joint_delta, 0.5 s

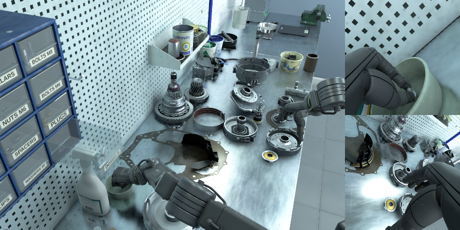R joints 152 16 -115 102 -69 69 -103, 448 8 300, 0 0 -100, 100 0 0, 81, tips 13 -10 103, 18 89 104, 3 90 105, -11 90 102, -24 88 86. L joints -66 138 25 68 58 -40 101, 669 509 30, 22 22 -95, -67 -67 -31, 0, tips 13 -29 105, 14 -44 106, 6 -37 57, -8 -34 51, -18 -34 47. Torso joints 637. Camera -138 622 909, 75 -30 -59, -37 -93 0

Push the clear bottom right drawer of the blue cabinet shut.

R500500500500500500500500 L499500500500499500501507t500503500i499491500m500500503r500501502l500500501
